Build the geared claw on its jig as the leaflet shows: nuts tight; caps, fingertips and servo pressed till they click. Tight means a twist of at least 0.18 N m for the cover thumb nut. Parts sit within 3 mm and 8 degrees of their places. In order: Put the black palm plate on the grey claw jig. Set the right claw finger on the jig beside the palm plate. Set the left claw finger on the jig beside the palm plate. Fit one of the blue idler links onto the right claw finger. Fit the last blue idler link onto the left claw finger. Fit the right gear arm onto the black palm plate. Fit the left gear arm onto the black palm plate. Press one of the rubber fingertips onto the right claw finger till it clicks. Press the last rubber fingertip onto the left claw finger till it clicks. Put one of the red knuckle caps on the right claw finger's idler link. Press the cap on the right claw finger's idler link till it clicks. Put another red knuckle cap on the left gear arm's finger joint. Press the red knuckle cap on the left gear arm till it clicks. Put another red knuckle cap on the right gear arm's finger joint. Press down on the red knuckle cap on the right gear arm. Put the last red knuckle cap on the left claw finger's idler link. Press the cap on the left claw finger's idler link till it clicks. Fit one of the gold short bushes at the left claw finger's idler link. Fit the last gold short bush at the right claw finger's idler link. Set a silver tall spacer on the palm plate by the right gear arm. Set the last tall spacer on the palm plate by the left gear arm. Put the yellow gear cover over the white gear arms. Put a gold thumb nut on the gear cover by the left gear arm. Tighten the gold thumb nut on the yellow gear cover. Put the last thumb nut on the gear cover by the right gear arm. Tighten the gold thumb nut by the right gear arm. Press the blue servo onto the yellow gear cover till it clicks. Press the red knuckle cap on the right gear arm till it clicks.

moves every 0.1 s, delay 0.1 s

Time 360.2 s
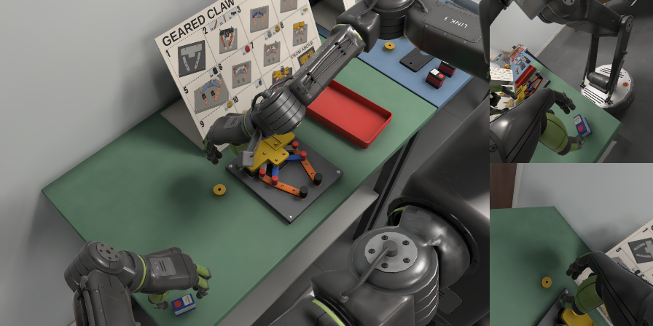C555 R486707390501600500410501543036t515521624i523572626m507572625r490540566l479539560e562645432 L468714322500600500409500459050t515486624i524421625m506421625r490460566l479461560e477640254

R496529495
R500519499
R501507501
hold
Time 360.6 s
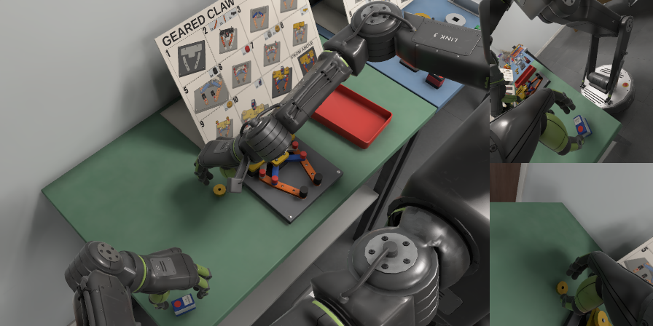C555 R482720386500600500410500543036t515521624i523572626m507572625r490540566l479539560e559652427 L468714322500600500409500459050t515486624i524421625m506421625r490460566l479461560e477640254

hold
hold
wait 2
R502499501 L502499502
hold
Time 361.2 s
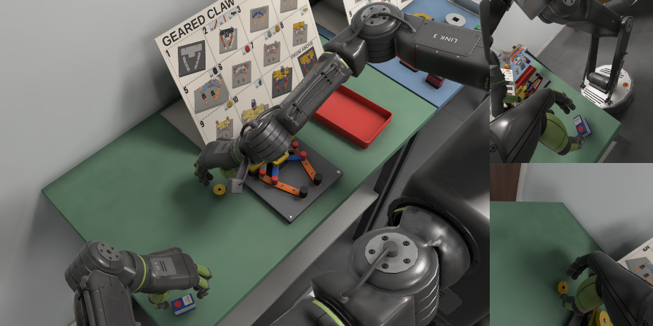C555 R482720387500600500410500543036t515521624i523572626m507572625r490540566l479539560e559652427 L468714322500600500409500459050t515486624i524421625m506421625r490460566l479461560e477640254

R502498500
hold
hold
R502503499
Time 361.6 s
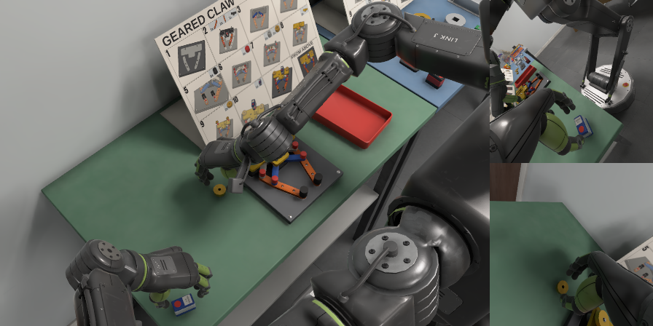C555 R482720387500600500410500543036t515521624i523572626m507572625r490540566l479539560e559652427 L468714322500600500409500459050t515486624i524421625m506421625r490460566l479461560e477641254

R502507498500499500500
R502509498
R502509499e502513497
R501509499e503515497
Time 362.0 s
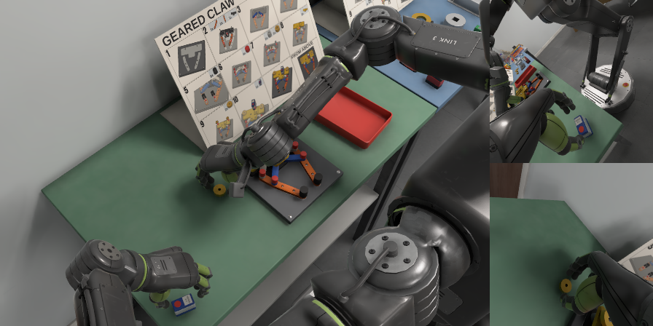C555 R483724386500600500409500542036t515521624i523572626m507572625r490540566l479539560e560656427 L468714322500600500409500459050t515486624i524421625m506421625r490460566l479461560e477640254

R501506501e503513498
R501503500e502507499
hold
L501498500
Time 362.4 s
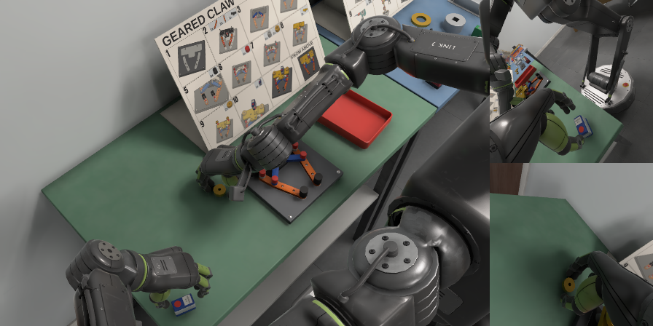C555 R482726386500600500409500542036t515521624i523572625m507572625r490540566l479539560e561659426 L468714322500600500409500459050t515486624i524421625m506421625r490460566l479461560e477641254

hold
Rt500505500i500495500m500495500
hold
Rt500505500i500494500m500495500
Rt500504500i500494500m500495500
Rt500504500i500494500m500495500
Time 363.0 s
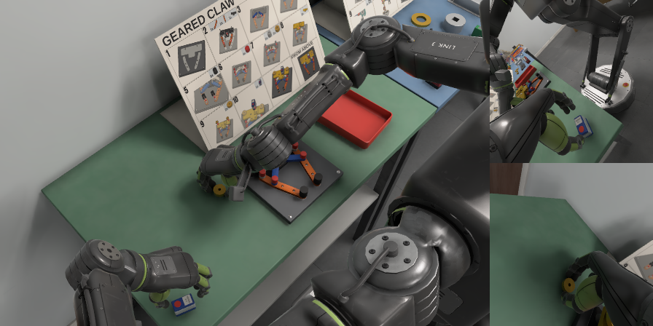C555 R482726386500600500409500542027t515526624i524569626m507567625r490540566l479539560e561659426 L468714322500600500409500459050t515486624i524421625m506421625r490460566l479461560e477641254

Rt500504500i500493500m500495500
Rt500499500i500493500m500500499
Rt500501499i500496499m500498499
Rt500509498i499495498m500496498r500500499l500500499
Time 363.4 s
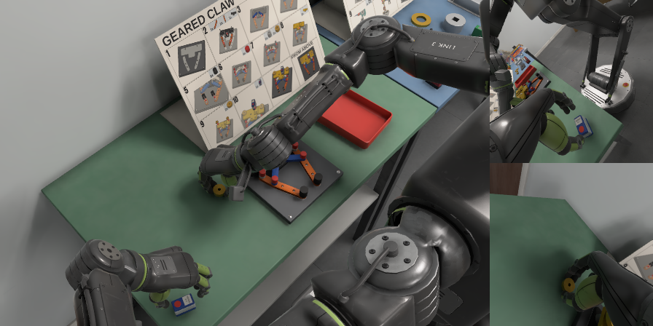C555 R482725386500600500409499542022t515527625i524564627m507564626r490540566l479539560e561659426 L468714322500600500409500459050t515486624i524421625m506421625r490460566l479461560e477641254

Rt501516496i499494497m499493498r500500497l501500497
Rt502520494i498491497m499491497
Rr500500497l501501497
Rt502518495r500500497l501500497
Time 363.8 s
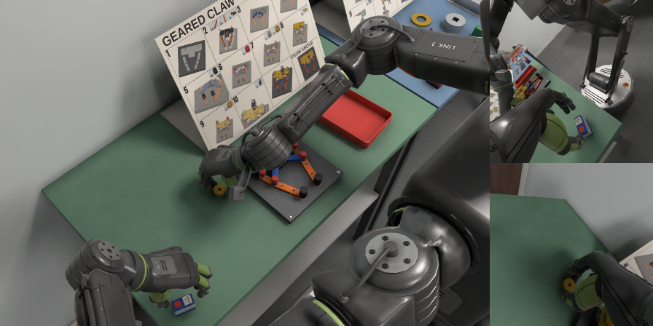C555 R482726386500600500409500542019t515529624i524563625m506563625r490540563l479539557e561659426 L468714322500600500409500459050t515486624i524421625m506421625r490460566l479461560e477641254

Rr500500497l500500498
Rt501517495r500500497l500500498
R502498500
R502487500r500501497l500501498
